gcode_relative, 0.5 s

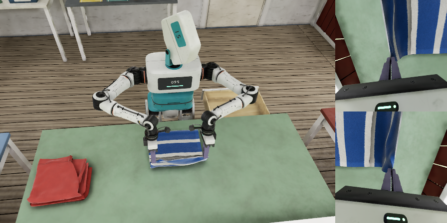R 538 -161 927, 26 1 -97, 97 1 26, 4. L 537 129 928, 26 0 -97, -97 -1 -26, 4. Base. Camera 1230 -173 2125, -65 8 -75, 11 99 1

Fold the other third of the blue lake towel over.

T1 G91 G1 X0.0 Y0.0 Z0.0 A0.0 B0.0 C0.0 S3.1
T2 G91 G1 X0.0 Y0.0 Z0.0 A0.0 B0.0 C0.0 S0.0
M100 (base) -102.2 0.0 0.0
